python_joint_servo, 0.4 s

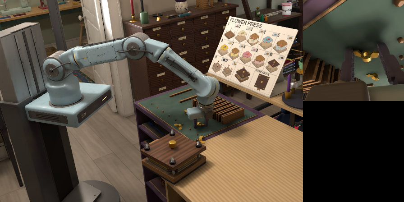R joints -7 72 -5 55 -3 72 29, 713 91 22, -13 16 -98, -79 -61 0, 37. Torso joints 569. Base. Camera 1143 -1207 788, -42 80 -42, 90 42 -10
arm.servo_j([-0.122, 1.250, -0.083, 0.963, -0.057, 1.251, 0.498])
arm.gripper.move(0.037)
torso.move(0.569)
base.move(0.000, 0.000, 0.000)

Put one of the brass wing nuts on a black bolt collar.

arm.servo_j([-0.136, 1.211, -0.111, 0.982, -0.083, 1.294, 0.516])
arm.gripper.move(0.028)
